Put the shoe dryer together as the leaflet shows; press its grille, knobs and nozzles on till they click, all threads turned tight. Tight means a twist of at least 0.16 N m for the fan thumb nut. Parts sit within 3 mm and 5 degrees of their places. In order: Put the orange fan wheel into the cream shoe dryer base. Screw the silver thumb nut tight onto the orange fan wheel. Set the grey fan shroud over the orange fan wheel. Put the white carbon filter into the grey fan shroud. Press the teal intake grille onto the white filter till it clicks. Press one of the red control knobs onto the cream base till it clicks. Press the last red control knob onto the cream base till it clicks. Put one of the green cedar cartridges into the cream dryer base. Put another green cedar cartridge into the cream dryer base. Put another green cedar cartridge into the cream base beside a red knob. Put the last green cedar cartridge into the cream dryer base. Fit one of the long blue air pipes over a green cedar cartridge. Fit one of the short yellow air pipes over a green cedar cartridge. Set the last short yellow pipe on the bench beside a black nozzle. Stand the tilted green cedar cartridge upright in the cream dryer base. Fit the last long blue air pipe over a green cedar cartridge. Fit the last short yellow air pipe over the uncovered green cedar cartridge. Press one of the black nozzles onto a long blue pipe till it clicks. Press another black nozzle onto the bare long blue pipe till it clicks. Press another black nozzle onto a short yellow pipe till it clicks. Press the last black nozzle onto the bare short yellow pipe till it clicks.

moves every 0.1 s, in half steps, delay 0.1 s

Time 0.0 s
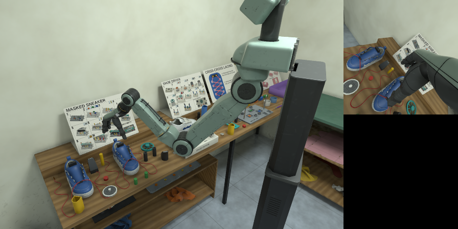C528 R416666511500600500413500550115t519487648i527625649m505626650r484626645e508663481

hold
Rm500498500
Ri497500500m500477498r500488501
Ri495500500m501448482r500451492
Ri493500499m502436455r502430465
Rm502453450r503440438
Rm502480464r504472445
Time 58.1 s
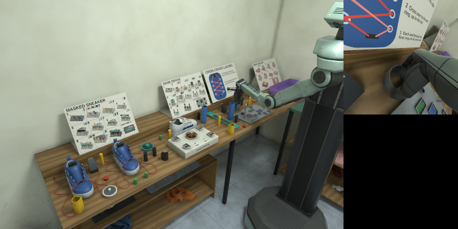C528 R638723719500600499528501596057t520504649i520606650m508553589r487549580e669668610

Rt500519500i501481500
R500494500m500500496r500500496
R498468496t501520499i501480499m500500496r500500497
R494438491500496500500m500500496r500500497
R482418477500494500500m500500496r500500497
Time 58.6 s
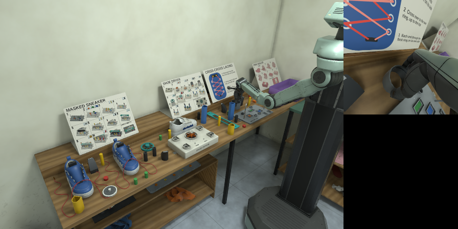C528 R638718718500600500527500596053t520506649i519604650m508553583r487549574e669668610

R470412463500492500500m500500496r500501497
R460416453498492499500
R455420447498492499500m500500497r500501497
R454420444498492499500
R454422444498492499500m500501498r500501497
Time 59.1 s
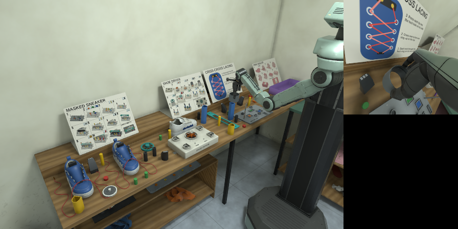C528 R628695707500600501520499598053t520506649i519603650m508553578r487550570e665670606

R453426443498492499500
R448430439497490500500
R443442433497490500500
R437456427498492499500
R434476421498492499500
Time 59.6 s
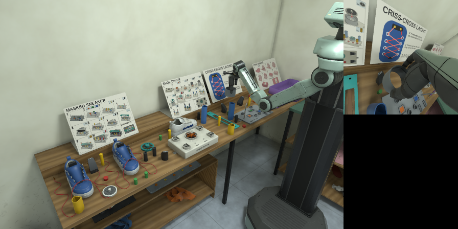C528 R614676690499600501512499599054t520506649i519603650m508554576r487551567e657669602

R432488417497492500500
R432496417497492500500
R432498417498492499500
R432500417498490499500
R432500417498490499500
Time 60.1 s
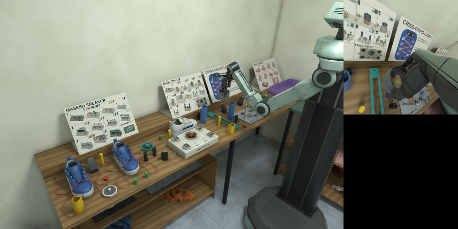C528 R595674667500600501504499600054t520506649i519603650m508554576r487551567e647671592

R433502419498492499500
R433502419499492502500
R433504419499492502500
R433506419498492499500
R432510420498492499500
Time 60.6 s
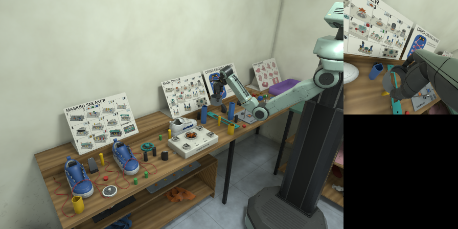C528 R576675645500600500496500600054t520506649i519603650m508554576r487551567e639672580

R432514420499492502500
R434516421499492502500
R435516420500490500500
R435516420500490500500
R435516420499492502500
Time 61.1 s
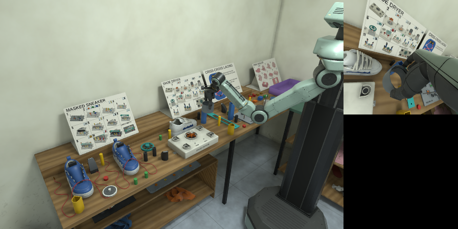C528 R557679622501600500488500599054t520506649i519603650m508554576r487551567e632671568

R434514421499492502500
R434514421499492502500
R435516420499492502500
R435518420500492500500
R435524423500490500500
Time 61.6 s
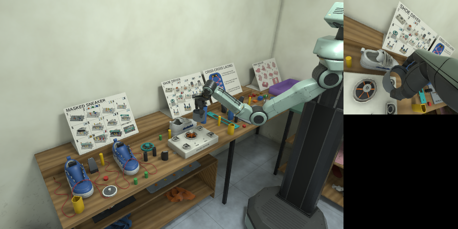C528 R539684600500600500481500598054t520506649i519603650m508554576r487551567e624667557

R439530428499490502500
R459540448499494502500
R479544472500496503500
R492534491t499520499i502481499m500500499r500501500
R498520499499498502500
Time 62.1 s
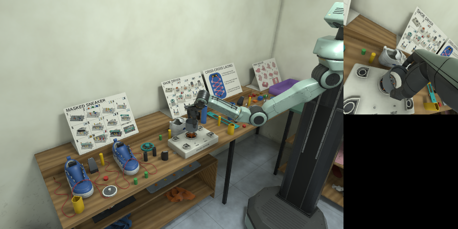C528 R527693586501600500475500597054t520506649i519603650m508554576r487551567e620663549

R502510501
R502506501
hold
hold
Rt502520500
hold
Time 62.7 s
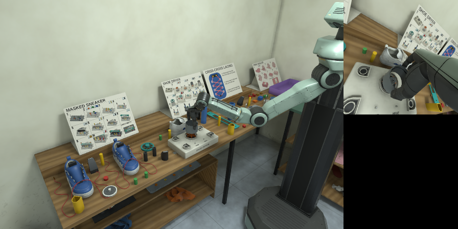C528 R527696586500600500474500597054t518506649i520603650m508554575r487552567e621664549

hold
R500518507499504502500
R501538516497506500500
R501542513497504500500
R499536504
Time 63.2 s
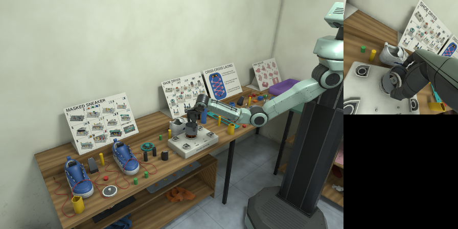C528 R527702588500600498477502597054t519506649i520603650m508554575r487552567e621665550

R502528501
R500520500
R500518500
R500518500
R500510500
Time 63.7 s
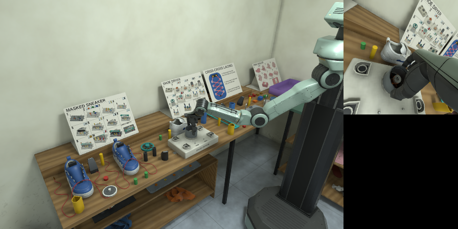C528 R527709588500600498477502597054t519506649i520603650m508554575r487552567e622666550

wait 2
R500502500t502516500i501486500
R500498500t500505500i500495500
Rt500499500i500501500
hold
Rt500499500
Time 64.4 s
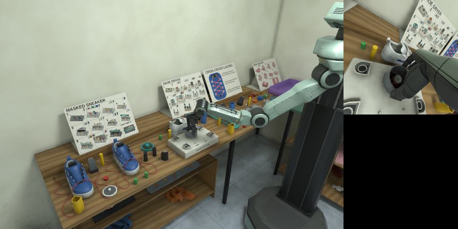C528 R527709588499600498477502597057t519503649i520605650m508554575r487552567e623666550

Ri500501500
R503494500t500498500i500503500
R501486498t500493500i500509500m500499504r500499503
R500464500t500492500i500510500m500499507r500499506
R500444500t500495500m500501508r500499506
R500438500t500499500i500502500m500500507r500499507
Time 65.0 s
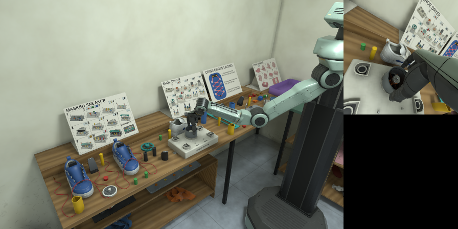C528 R527707588499600498477502597065t519499649i519611650m508553578r487551569e622666550

R500446500t500501500m500500506r500499506
R500468500m500499505r500498505
hold
Rm500500502
hold
